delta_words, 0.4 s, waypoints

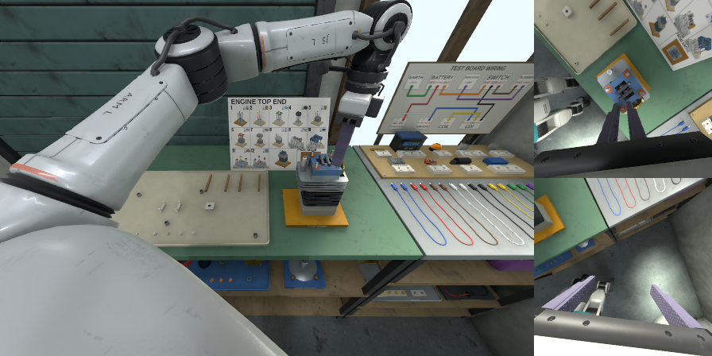R 438 208 25, 0 100 0, 83 0 -56, 128. L 184 269 375, 0 100 1, 50 -1 87, 17. Base. Head 34 42. Camera 506, 0 67 74, 100 0 0

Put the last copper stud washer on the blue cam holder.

R right 0 L down 4 close 17 B500500500
